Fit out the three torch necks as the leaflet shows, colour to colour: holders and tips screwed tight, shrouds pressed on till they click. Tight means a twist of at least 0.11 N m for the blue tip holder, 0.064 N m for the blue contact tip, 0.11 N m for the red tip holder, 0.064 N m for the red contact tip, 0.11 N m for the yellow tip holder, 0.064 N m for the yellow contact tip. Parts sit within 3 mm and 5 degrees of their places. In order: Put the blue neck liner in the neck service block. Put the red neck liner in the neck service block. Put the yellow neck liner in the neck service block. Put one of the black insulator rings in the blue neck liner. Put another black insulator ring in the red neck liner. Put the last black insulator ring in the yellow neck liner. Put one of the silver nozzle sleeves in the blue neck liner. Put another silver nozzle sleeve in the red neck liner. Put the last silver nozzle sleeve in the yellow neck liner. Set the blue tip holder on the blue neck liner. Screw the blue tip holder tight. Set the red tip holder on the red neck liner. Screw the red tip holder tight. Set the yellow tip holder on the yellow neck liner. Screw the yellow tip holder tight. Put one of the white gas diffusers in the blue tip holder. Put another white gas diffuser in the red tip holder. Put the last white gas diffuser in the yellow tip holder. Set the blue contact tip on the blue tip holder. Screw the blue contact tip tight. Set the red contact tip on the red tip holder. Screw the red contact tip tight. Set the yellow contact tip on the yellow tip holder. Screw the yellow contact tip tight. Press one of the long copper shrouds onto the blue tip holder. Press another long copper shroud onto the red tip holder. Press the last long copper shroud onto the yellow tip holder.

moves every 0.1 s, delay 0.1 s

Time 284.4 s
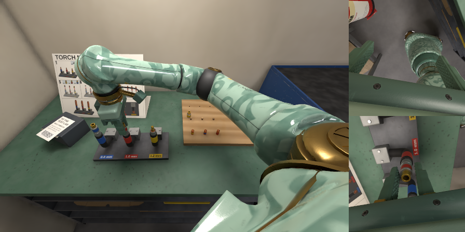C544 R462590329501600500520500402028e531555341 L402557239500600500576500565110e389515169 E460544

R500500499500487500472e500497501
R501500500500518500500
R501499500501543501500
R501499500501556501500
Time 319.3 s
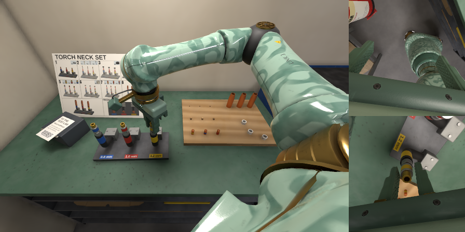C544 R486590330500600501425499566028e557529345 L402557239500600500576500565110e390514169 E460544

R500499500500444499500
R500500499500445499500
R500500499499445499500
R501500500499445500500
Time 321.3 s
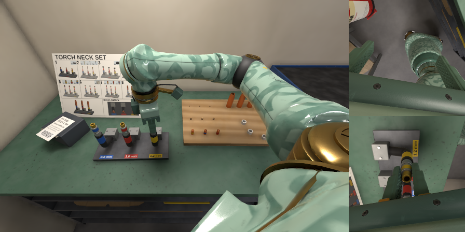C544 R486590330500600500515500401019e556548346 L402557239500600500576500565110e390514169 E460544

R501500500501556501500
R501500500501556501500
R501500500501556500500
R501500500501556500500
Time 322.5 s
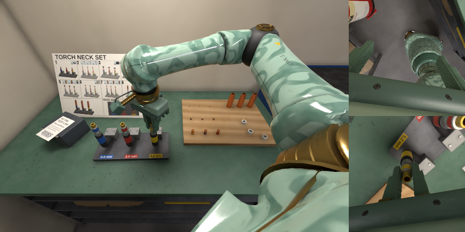C544 R486590330500600501424500565018e557530345 L402557239500600500576500565110e390514169 E460544

R501500500501556500500
R501500500501556501500
R501500500501556501500
R501500500501556501500
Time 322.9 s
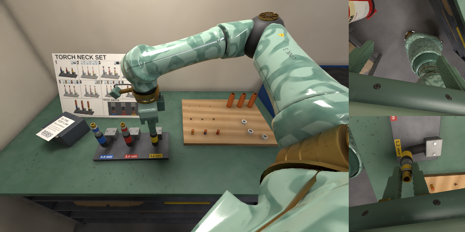C544 R486590330500600500495500600018e556525345 L402557239500600500576500565110e390514169 E460544

R501500500502556500500
R501500500502556500500
R501500500502556500500
R501500500502555500500
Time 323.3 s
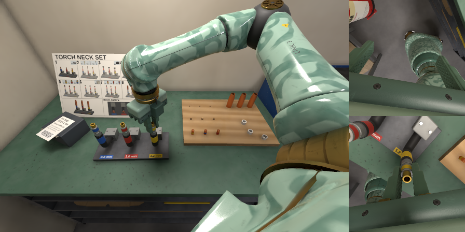C544 R486590330500600500569500572018e555519343 L402557239500600500576500565110e390514169 E460544

R501500500501556500500
R501500500501555500500e495480493
R502500500502556500500
R502500500502556500500
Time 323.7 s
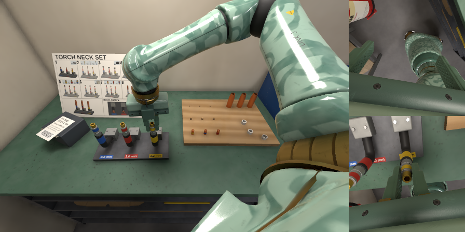C544 R486590330500600500600500501018e554512341 L402557239500600500576500565110e390514169 E460544

R502500500501552499500
R502500500500533499500
hold
hold
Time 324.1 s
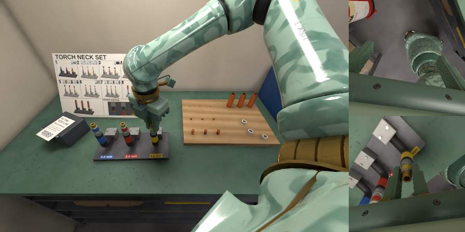C544 R486590330500600500583500444018e552506338 L402557239500600500576500565110e390514169 E460544

hold
R501500500500500500500
hold
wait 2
R502500500500477499510
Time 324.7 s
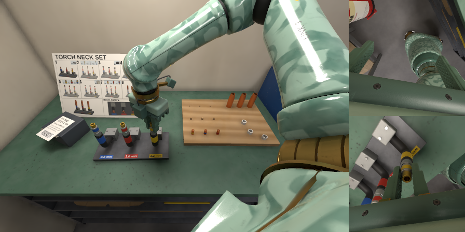C544 R486590330500600500582500443018e552505338 L402557239500600500576500565110e390514169 E460544

R502500500500455499509
R501499500500445499500
R500499499499445499500
R500500499499445500500
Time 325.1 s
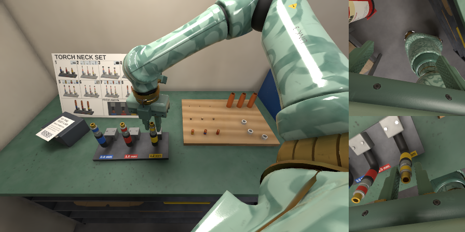C544 R486590330500600501599500490027e553510340 L402557239500600500576500565110e390514169 E460544

R500500500499445500500
R500500500500446500500
R500500500500446499500
R500500500499445499500
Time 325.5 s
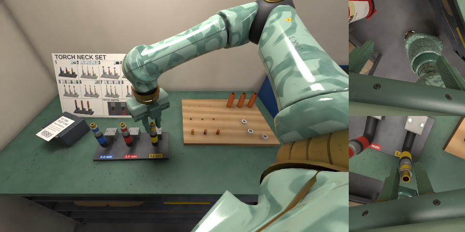C544 R486590330500600501577499563027e555517342 L402557239500600500576500565110e390514169 E460544

R500499500499445499500
R500500499499446500500
R500500499500446500500
R500500500500446499500
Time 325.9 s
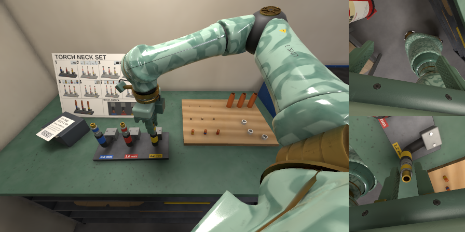C544 R486590330500600501509499600027e556523344 L402557239500600500576500565110e390514169 E460544

R500499500500446499500
R500500500499445499500
R501500500499445499500
R501500500499446499500
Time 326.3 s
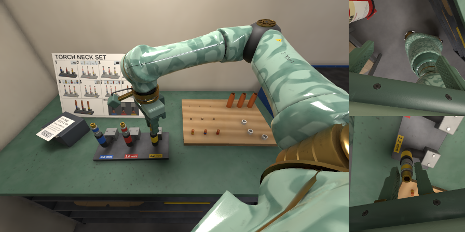C544 R486590330500600501436499576027e557529345 L402557239500600500576500565110e390514169 E460544

R501500499500446500500
R500500499500445500500
R500499500499445499500
R500499500499446499500
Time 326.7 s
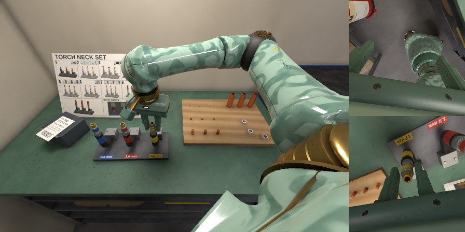C544 R486590330500600501402500518027e557535346 L402557239500600500576500565110e390514169 E460544

R500500500499446500500
R500500499500446500500
R500500499500446499500
R500500499500446499500
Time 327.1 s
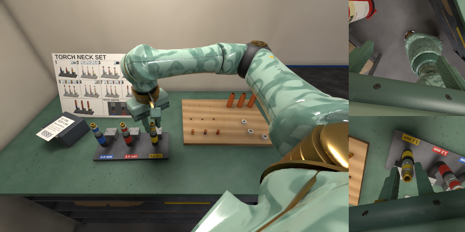C544 R486590330500600500418500443027e557540346 L402557239500600500576500565110e390514169 E460544

R500500500499445499500
R501500500499445499500
R501499500499449500500
R500499500499466500500
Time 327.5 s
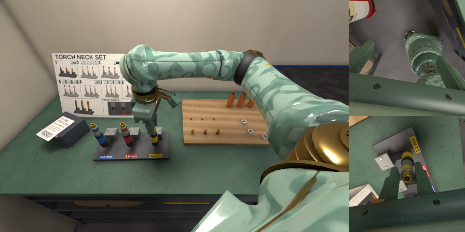C544 R486590330501600501493501400027e556546346 L402557239500600500576500565110e390514169 E460544

R500500499500488500473
R500500499501518500500
R500500500501542500500
R500500500501553501500
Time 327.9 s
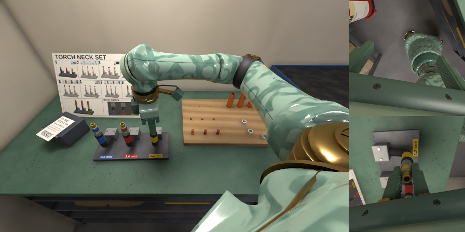C544 R486590330500600501513501401019e556547346 L402557239500600500576500565110e390514169 E460544

R500500500501555501500
R501500500501555501500
R501500500501555500500
R501500500501555500500
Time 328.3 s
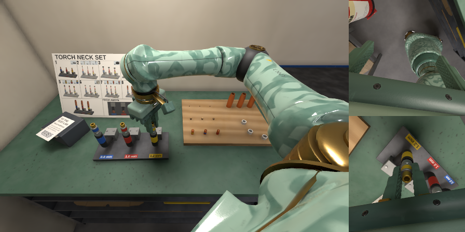C544 R486590330500600500440500420019e557541346 L402557239500600500576500565110e390514169 E460544

R501500500501554500500
R501500500501554500500
R501500500501555500500
R501500500501555500500
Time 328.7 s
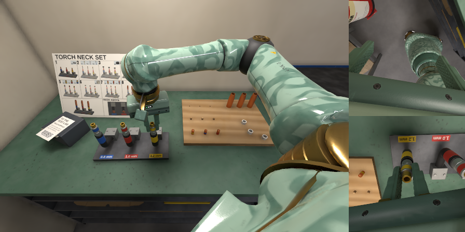C544 R486590330500600500403500478019e557536346 L402557239500600500576500565110e390514169 E460544

R501500500501555500500
R501500500501554500500
R501500500501555500500
R501500500501555500500
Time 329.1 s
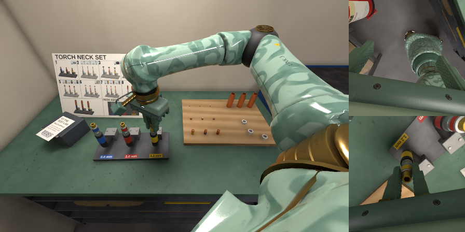C544 R486590330500600501421499562018e557530345 L402557239500600500576500565110e390514169 E460544

R501500500501555501500
R501500500501555501500
R501500500501554500500
R502500500501554500500
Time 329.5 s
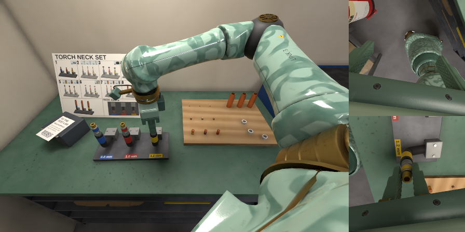C544 R486590330500600501490499599018e556525345 L402557239500600500576500565110e390514169 E460544

R502500500501555500500
R502500500501555500500e496482495
R502500500501554500500
R502500500502555500500
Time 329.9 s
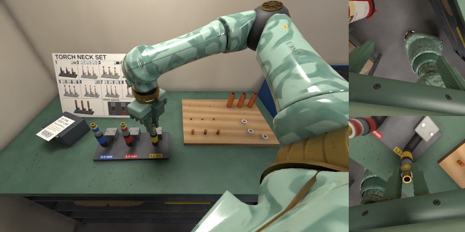C544 R486590330500600500563500577018e556519343 L402557239500600500576500565110e390514169 E460544

R502500500502554500500
R502500500501555500500
R502500500501553500500
R501500500500493500500
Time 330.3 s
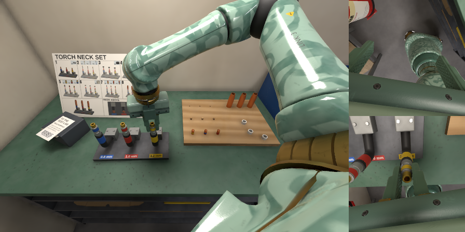C544 R486590330500600501600500510018e554512341 L402557239500600500576500565110e390514169 E460544

hold
hold
hold
hold
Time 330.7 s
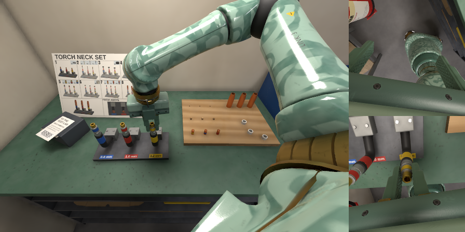C544 R486590330499600501599501515018e555513341 L402557239500600500576500565110e390514169 E460544

R501499499500521500500
R501499499500542500500
R501499500500553500500
R501499500500550500500
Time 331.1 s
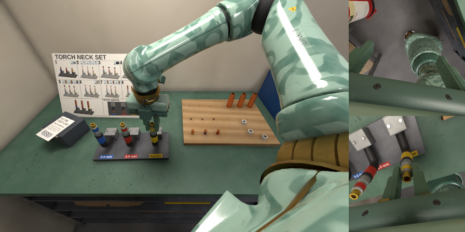C544 R486590330499600500599501487019e554510340 L402557239500600500576500565110e390514169 E460544

R501499500500532500500
R501499500500513499500
hold
hold
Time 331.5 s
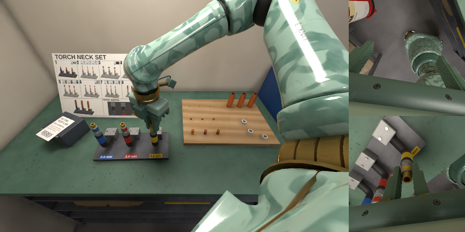C544 R486590330500600500582500443019e552506338 L402557239500600500576500565110e390514169 E460544

R501499499500500500511
hold
hold
R500500500
hold
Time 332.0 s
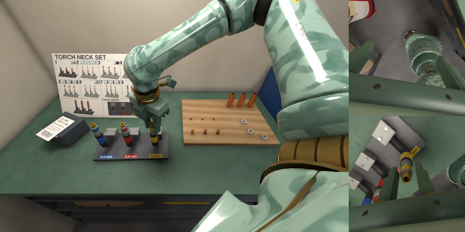C544 R486590330499600500582501443030e552506338 L402557239500600500576500565110e390514169 E460544

hold
hold
R500493499
R500486500
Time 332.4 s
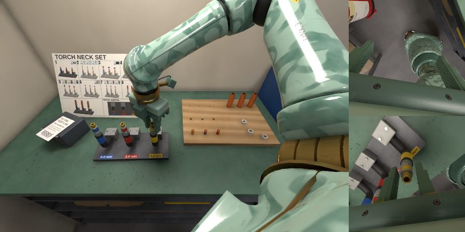C544 R486590330500600500582500443030e552506338 L402557239500600500576500565110e390514169 E460544

R500476500
R500469500
R500462500
R500461500
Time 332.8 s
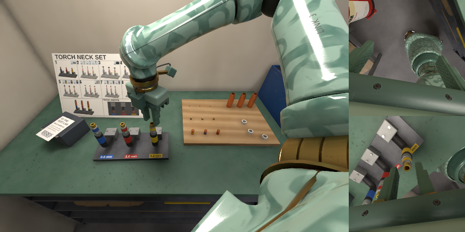C544 R486579330499600500582501443030e554502336 L402557239500600500576500565110e390514169 E460544

R500469499
R500480500
R500490500
hold
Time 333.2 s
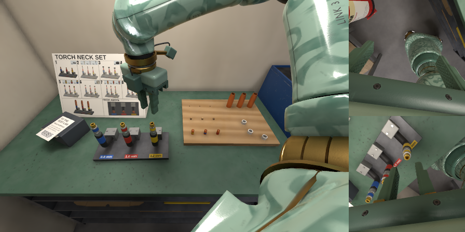C544 R486568330499600500582501443030e557496333 L402557239500600500576500565110e390514169 E460544

hold
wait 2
R500500498e500508505
Re501518511
R500501500e502526515
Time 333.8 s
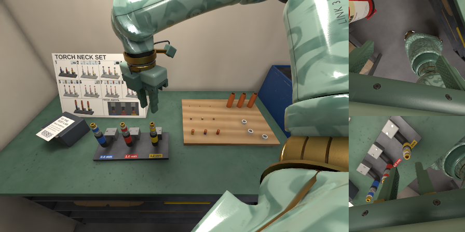C544 R486568329500600500582500443030e557497333 L402557239500600500576500565110e390514169 E460544

R500500502e502524513
Re503515508
hold
hold
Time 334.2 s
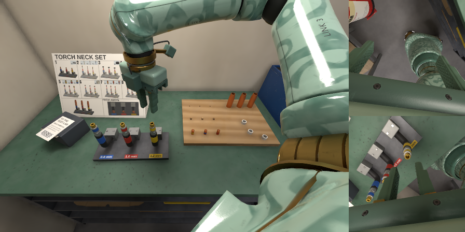C544 R486568330500600500582500443030e558506338 L402557239500600500576500565110e390514169 E460544

hold
hold
R506502501500498500500
R513505502500496500500
R524510505500492500500
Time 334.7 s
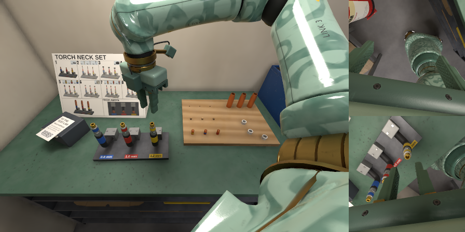C544 R486568330499600500583500444030e559506338 L402557239500600500576500565110e390514169 E460544

R532514507500488500500
R541519508500485500500
R546520509500483500503
R549521510500483500500
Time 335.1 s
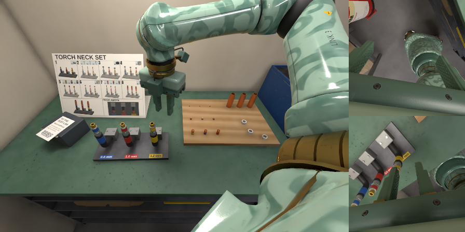C544 R499574333499600500590501457030e572514339 L402557239500600500576500565110e390514169 E460544

R549522510500483499500
R549522510500482499500
R549522510499482499500
R550522510499482499500
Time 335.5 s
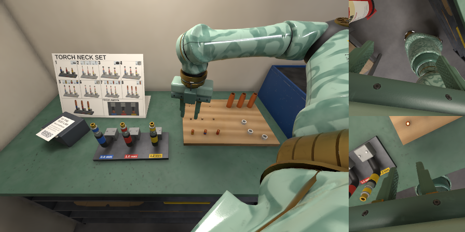C544 R519583338499600500598501481033e592528334 L402557239500600500576500565110e390514169 E460544

R550522511500482499500
R549522511500482499500
R549523510500482499500
R549523510500482499500e528528463
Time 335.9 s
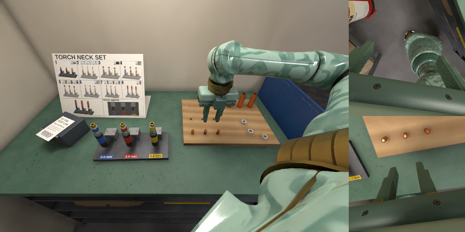C544 R539593342499600500600501507033e610541322 L402557239500600500576500565110e389514169 E460544

R549522511500482499500e523530463
R550522511500482499500
R549522511500483499500
R550522511500484499500e511524467
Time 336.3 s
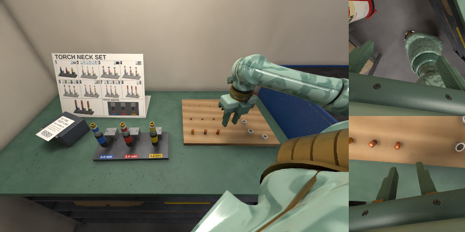C544 R560602347499600500594501533033e620553306 L402557239500600500576500565110e390514169 E460544

R549522511500487499500e507525470
R544521510500492500500e503522476
R537519508e501518481
R526514506e500512488
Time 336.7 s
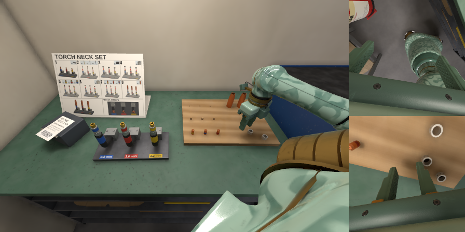C544 R580611351499600499587501550033e623563293 L402557239500600500576500565110e390514169 E460544

R516510504e499508494
R508506503
R503502501
hold
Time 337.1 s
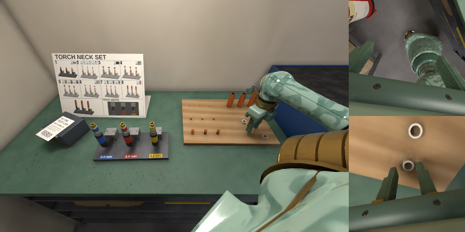C544 R587616353499600499587501550033e623567290 L402557239500600500576500565110e390514169 E460544

hold
hold
R500502500
R500505500
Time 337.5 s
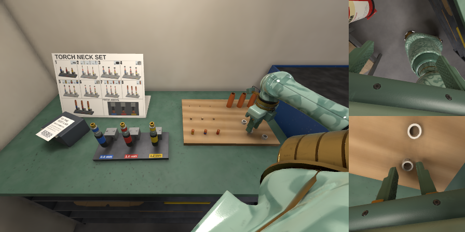C544 R587616353500600500587501550033e623567290 L402557239500600500576500565110e390514169 E460544

R501508500
R501510500
R500509500
R500507500
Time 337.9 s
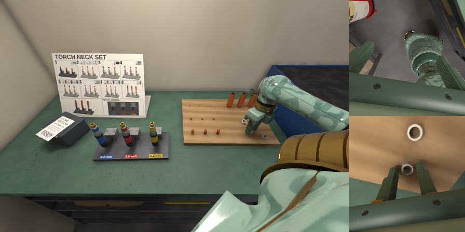C544 R588620353500600500587501550033e623568290 L402557239500600500576500565110e390514169 E460544

Re498505499
hold
hold
R501500500500500500478
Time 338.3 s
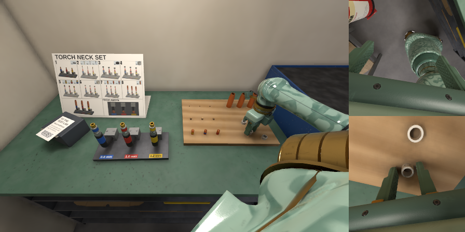C544 R587621353499600500587501550033e622569289 L402557239500600500576500565110e390514169 E460544

hold
hold
hold
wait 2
R500493499
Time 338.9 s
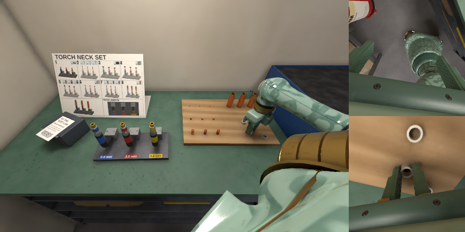C544 R588621353499600500587501550020e622570289 L402557239500600500576500565110e390514169 E460544

R499485499
R496474499e504486505
R490467499e503484509
R474469496500499499500e501481516
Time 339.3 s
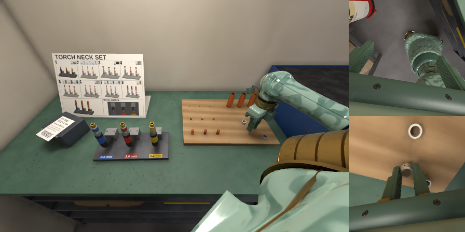C544 R586614353499600500587501550020e623566290 L402557239500600500576500565110e389514169 E460544

R458476493500498500500e498477524
R449481492500496500500e494478530
R447482491500495501500e490479533
R447482491500495501500e486478536
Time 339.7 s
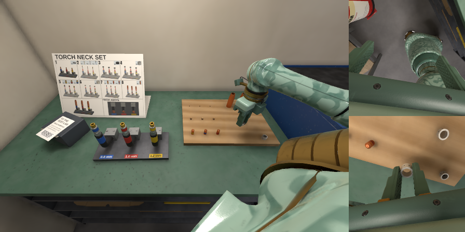C544 R572605351500600500585499552020e623558299 L402557239500600500576500565110e390514169 E460544

R447483491499494501500e480476540
R445483492499494501500
R446483492500494501500
R446483491500494501500
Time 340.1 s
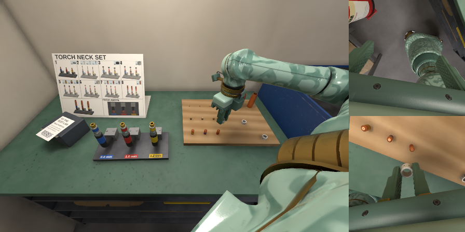C544 R547597347500600500580500560020e615547315 L402557239500600500576500565110e390514169 E460544

R446482491500495501500
R447483491500495501500
R446483491500494501500
R446483491499494502500
